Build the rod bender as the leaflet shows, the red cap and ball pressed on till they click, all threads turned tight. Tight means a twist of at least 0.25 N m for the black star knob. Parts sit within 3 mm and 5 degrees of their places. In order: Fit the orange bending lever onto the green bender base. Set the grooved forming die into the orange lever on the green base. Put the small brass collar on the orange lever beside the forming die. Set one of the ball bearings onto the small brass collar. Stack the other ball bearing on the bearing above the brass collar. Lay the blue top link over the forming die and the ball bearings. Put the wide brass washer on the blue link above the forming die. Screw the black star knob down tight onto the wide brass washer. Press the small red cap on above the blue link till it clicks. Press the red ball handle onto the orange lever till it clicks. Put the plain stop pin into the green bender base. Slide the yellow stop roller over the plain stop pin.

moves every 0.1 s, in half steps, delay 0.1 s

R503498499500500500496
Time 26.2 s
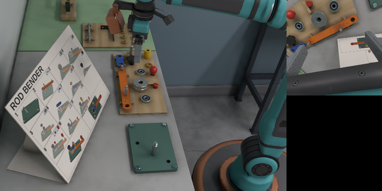C541 R513671501500600500488500401110

R497504501500510500500
R491514503500524500479
R481530506500544500500
R476542508500562500473
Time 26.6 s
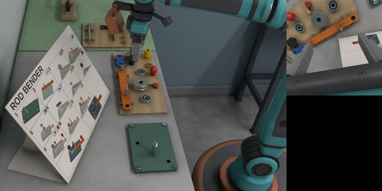C541 R512673501500600500479500402085

R473552508500574500500
R474558506500580500477
R477560506500580500500
R482560505502580501500
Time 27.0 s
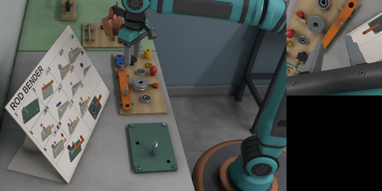C541 R507683502501600500438500422041

R487560505502580501500
R491562503502580501500
R493560503499574502500
R497554501499564502500
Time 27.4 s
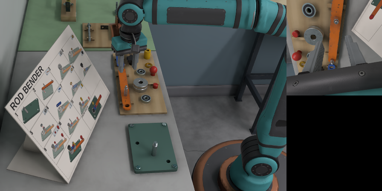C541 R504695503500600500408500462041

R499542502500544500500
R500526500
R500512500500506500500
R503502499
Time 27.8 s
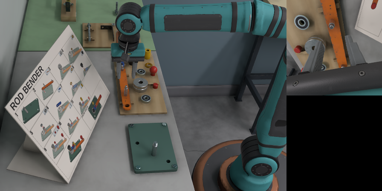C541 R504702503500600500401500486041

R503498499
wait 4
R503496499
hold
R503496499
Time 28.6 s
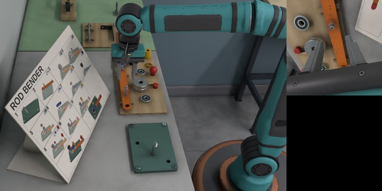C541 R504703503500600500401500486041

R503496499
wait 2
R502500501
R502514501
R503532499
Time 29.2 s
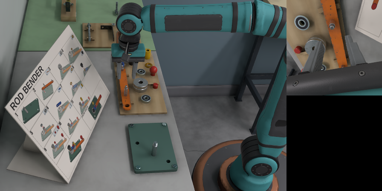C541 R504702503500600500401500486041

R501550498
R501562498
R500564500
R503562499
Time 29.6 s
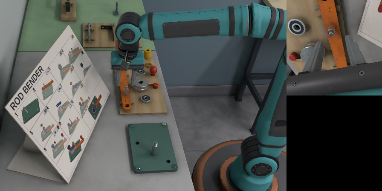C541 R504712503500600500401500486041

R503544499
R503528499
R503512499
hold
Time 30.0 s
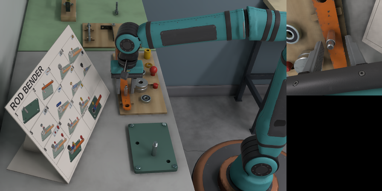C541 R504720503500600500401500486041

hold
hold
R502496501500500500476
hold
hold
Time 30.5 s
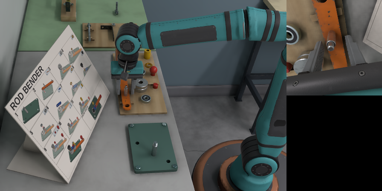C541 R504720503500600500401500486031

hold
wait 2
R501482498
R501464498
R503440499
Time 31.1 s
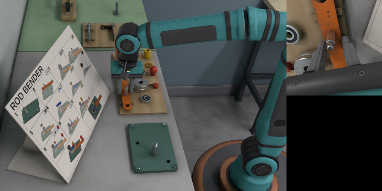C541 R504719503500600499401500486030

R506426495
R516426470
R530436438
R547454403
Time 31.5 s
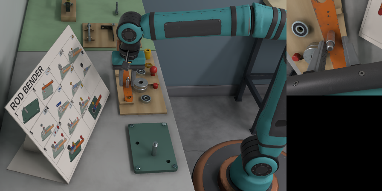C541 R505708500500600500401500486030

R555468380
R561478368
R564482364500500500500
R564486367
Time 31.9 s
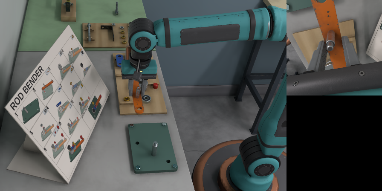C541 R515703479500600500401500486030

R560490374
R552500392
R540510416
R525514449
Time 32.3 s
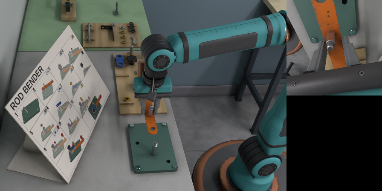C541 R525702457500600500401500486030

R512512475
R505506493
hold
hold
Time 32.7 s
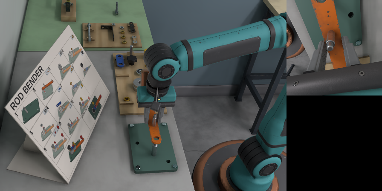C541 R527705452500600500401500486030

hold
R502504501
R503510499502502501500
R503516499
R503514499
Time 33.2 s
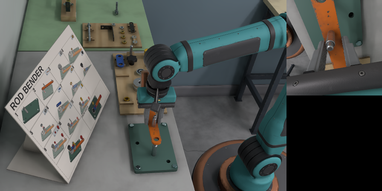C541 R527706452500600500401500486030

R502514501
R502512501
R502510501
R502506501
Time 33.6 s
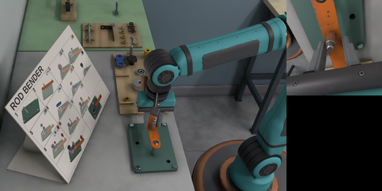C541 R527710452500600500401500487030

hold
hold
hold
hold
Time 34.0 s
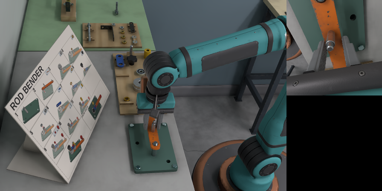C541 R527711452500600500401500487030

R502512501
R502530501
R502544501
R502546501
R503534499
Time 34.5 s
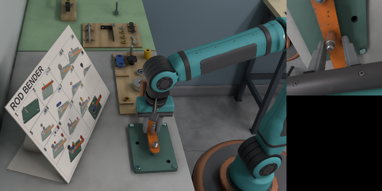C541 R527716452500600500401500487030

R503520499
R502506501
hold
hold
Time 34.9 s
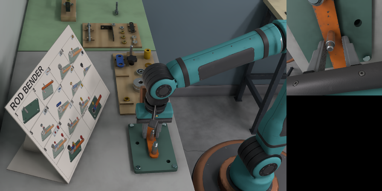C541 R527722452500600500401500487030

R502500501500500500510
R502500501500500500508
hold
hold
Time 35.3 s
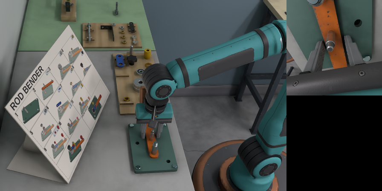C541 R527722452500600501401500487038

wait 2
R503480499
R503460499
R503436499
R502424504
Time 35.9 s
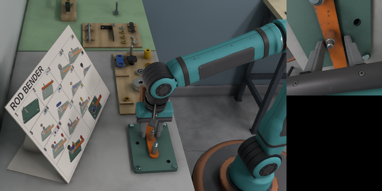C541 R527719452500600501401500487038

R499420512
R498428528498500499511
R492448565
R487470605500500500516
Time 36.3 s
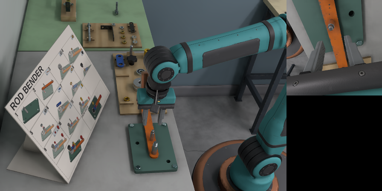C541 R527706454500600500401500487046

R482490633
R481500645502500501504
R481506649
R480510651
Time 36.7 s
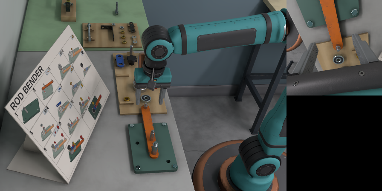C541 R524702475500600500401500487066

R479512648
R479514641
R484520620
R488526591
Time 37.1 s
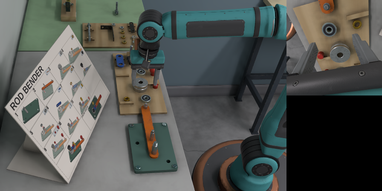C541 R520704501500600500401500487066

R493526556
R498518528
R502508508
hold
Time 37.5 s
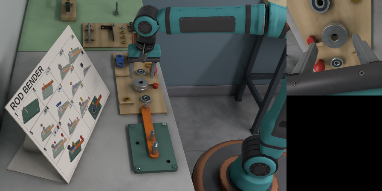C541 R518709514500600500401500487066

R501500498500500500500
hold
hold
R503512499
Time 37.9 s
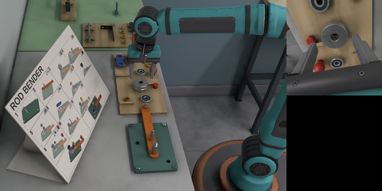C541 R518710514500600500401500487066

R503526499
R501542498
R500546500
R500538500
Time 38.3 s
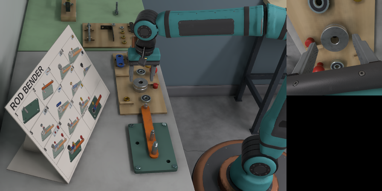C541 R518714514500600500401500487066

R502524501
hold
hold
hold
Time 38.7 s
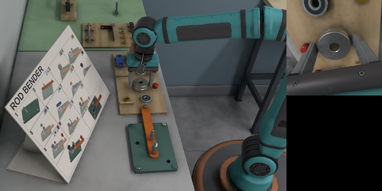C541 R518719514500600500401500487066

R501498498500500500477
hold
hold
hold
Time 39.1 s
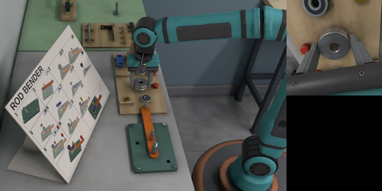C541 R518719514500600500401500487055

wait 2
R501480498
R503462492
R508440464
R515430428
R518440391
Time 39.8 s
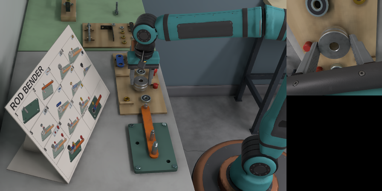C541 R518714512500600500401500487056

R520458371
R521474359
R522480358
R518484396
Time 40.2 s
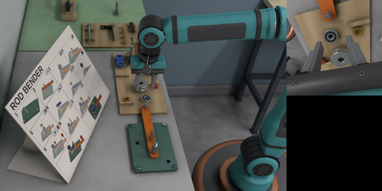C541 R521706491500600501401500487043

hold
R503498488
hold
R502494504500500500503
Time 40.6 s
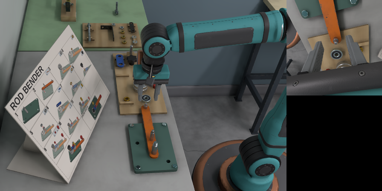C541 R523704478500600501401500487043

R500484514
R496476534499500502516
R488482571
R481496606500500500504
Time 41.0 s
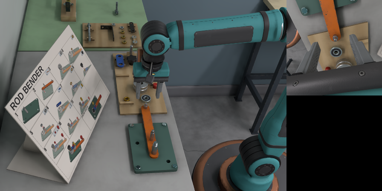C541 R523702480500600500401500487062

R475514628
R475526628
R482534609500500500500
R488536581
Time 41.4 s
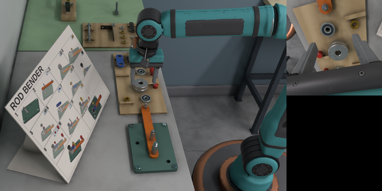C541 R519703501500600500401500487066

R494530547
R497520522
hold
hold
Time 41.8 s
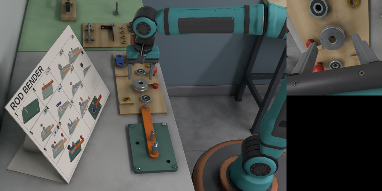C541 R517709512500600499401500487066

hold
R509512504
R514526507
R514540507
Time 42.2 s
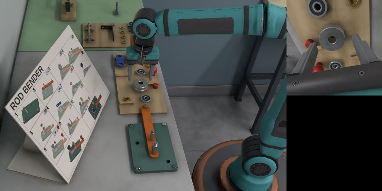C541 R517711512500600500401500487066

R508544503
R502538501
R500526500
hold
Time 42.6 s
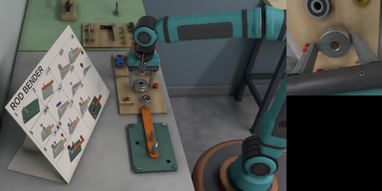C541 R518718513500600500401500487066

hold
R503498499
hold
hold
R501498498500500500476
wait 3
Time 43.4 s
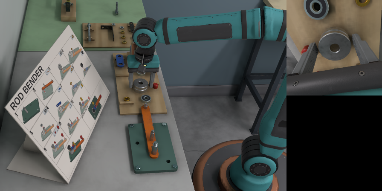C541 R518719513500600500401500487066

hold
R502498501
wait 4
R502480497
R504460491
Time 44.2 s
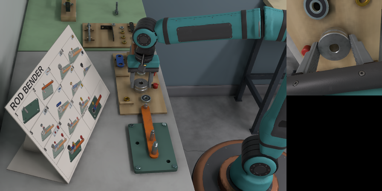C541 R518719513500600500401500487055

R508440460
R513432424
R518440389
R520452371
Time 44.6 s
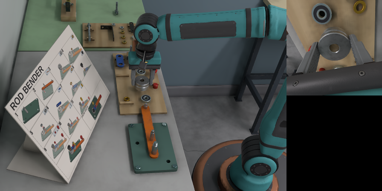C541 R519712507500600500401500487055

R521466362
R522472358
R524474359
R524474359
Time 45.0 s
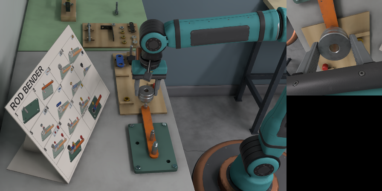C541 R522705483500600501401500487055

R524474359
R522474358497498501500
R523476360
R521480369
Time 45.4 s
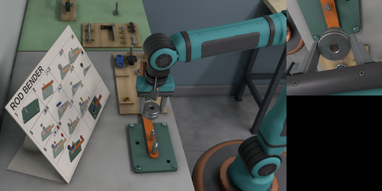C541 R526701457500600500401500487055

R518492389
R514504413
R509510448
R505510475500500500500
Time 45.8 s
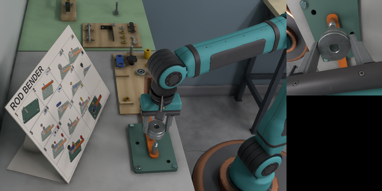C541 R529700436500600500401500486055

R503504495
hold
hold
hold
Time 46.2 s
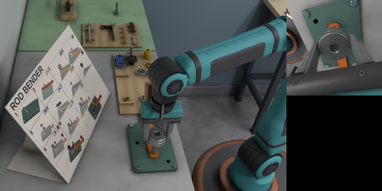C541 R530702433500600500401500486055

hold
hold
hold
R502494504
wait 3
R503502499
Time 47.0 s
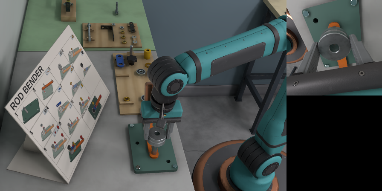C541 R530702433500600500401500486055

R501510498
R501516498
R502516501
R503514502
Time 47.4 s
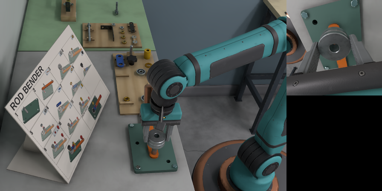C541 R529705433500600500401500486055

R503514502
R502510501
R502506501
hold
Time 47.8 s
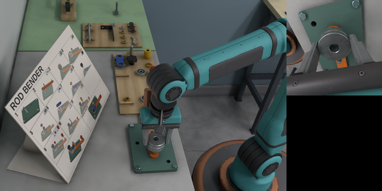C541 R530708433500600500401500486055

hold
hold
R502508501
R502524501
R502536501
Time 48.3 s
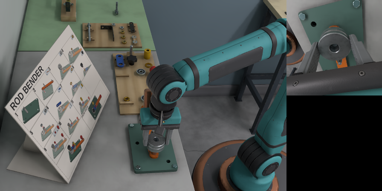C541 R530709433500600500401500486055

R502536501
R502524501
R503514502
hold
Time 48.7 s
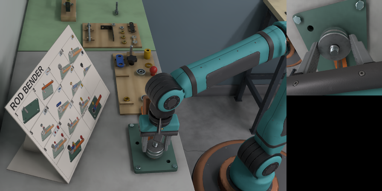C541 R530716433500600500401500486055

hold
R502496501
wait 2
R502500501500500500510
R502500501500500500509
hold
